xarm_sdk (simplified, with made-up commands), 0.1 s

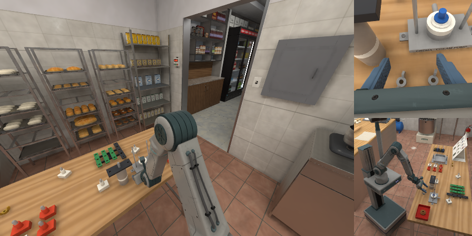R 546 212 53, 70 33 -63, 42 -91 -1, 76. Base. Camera 11 126 697, 85 -24 -47, -27 -96 0
arm.set_servo_cartesian([546.4, 211.6, 52.6, -179.2, -50.6, 24.2])
arm.set_gripper_position(588)
base.move(0.0, 0.0, 0.0)

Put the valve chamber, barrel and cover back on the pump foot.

arm.set_servo_cartesian([525.6, 255.9, 46.2, -178.9, -52.8, 23.9])
